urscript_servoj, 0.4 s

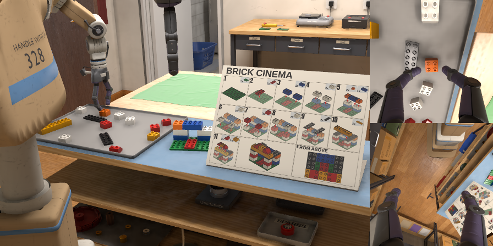R joints 137 14 -110 90 -83 45 71, 375 -163 410, 0 0 -100, 0 100 0, 126, tips 0 -74 146, 0 74 147. L joints 72 97 -118 71 -46 16 -45, 114 705 49, 0 0 -100, 43 90 0, 44, tips 0 30 146, 0 -30 147. Torso joints 635. Base. Camera 361 -989 594, 4 93 -36, 100 -6 -5
servoj([2.3850, 0.2426, -1.9234, 1.5786, -1.4566, 0.7797, 1.2382]) # right
rq_move(0) # right
set_thumb([0.000, -0.074, 0.146]) # right
set_index([0.000, 0.074, 0.147]) # right
servoj([1.2508, 1.6892, -2.0600, 1.2310, -0.7948, 0.2769, -0.7938]) # left
rq_move(167) # left
set_thumb([0.000, 0.030, 0.146]) # left
set_index([0.000, -0.030, 0.147]) # left
set_torso([0.635])
set_base([0.000, 0.000, 0.0000])

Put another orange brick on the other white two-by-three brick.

servoj([1.2459, 1.6772, -2.0704, 1.2217, -0.7820, 0.2851, -0.7864]) # left
rq_move(166) # left
set_thumb([0.000, 0.031, 0.146]) # left
set_index([0.000, -0.029, 0.146]) # left
set_base([0.000, 0.000, -0.0002])
